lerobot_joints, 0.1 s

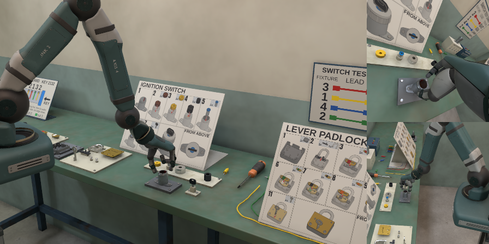R joints 21 35 134 -26 6, 485 -144 67, 3 5 -100, 90 -43 1, 25, tips 15 19 124, 15 75 125, 6 43 69. Torso joints 721. Camera -310 -1100 650, 65 69 -32, 73 -68 -1
{"j1.pos": 21.1, "j2.pos": 34.7, "j3.pos": 133.7, "j4.pos": -25.9, "j5.pos": 5.8, "grip.pos": 26, "thumb_x.pos": 15.3, "thumb_y.pos": 19.1, "thumb_z.pos": 124.0, "index_x.pos": 15.3, "index_y.pos": 74.6, "index_z.pos": 125.2, "middle_x.pos": 6.4, "middle_y.pos": 43.4, "middle_z.pos": 69.0, "t1.pos": 721.5}

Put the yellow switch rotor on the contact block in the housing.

{"j1.pos": 21.1, "j2.pos": 34.7, "j3.pos": 133.7, "j4.pos": -25.9, "j5.pos": 5.8, "grip.pos": 27, "thumb_x.pos": 15.4, "thumb_y.pos": 18.4, "thumb_z.pos": 124.2, "index_x.pos": 15.3, "index_y.pos": 75.8, "index_z.pos": 125.1, "middle_x.pos": 6.4, "middle_y.pos": 43.2, "middle_z.pos": 73.8, "t1.pos": 721.4}
